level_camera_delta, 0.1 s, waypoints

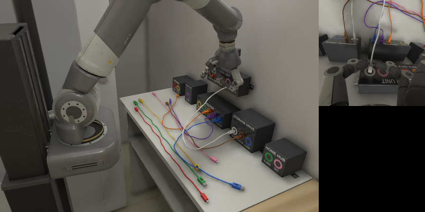R 283 432 986, 14 98 13, -47 -5 88, 17, tips 0 -21 158, 30 125 157, 0 19 160, -30 123 159. Camera 648, 0 47 88, 100 0 0

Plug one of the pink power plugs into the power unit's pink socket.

R491489499500501499499t500500500i500500500m500500500r500503498
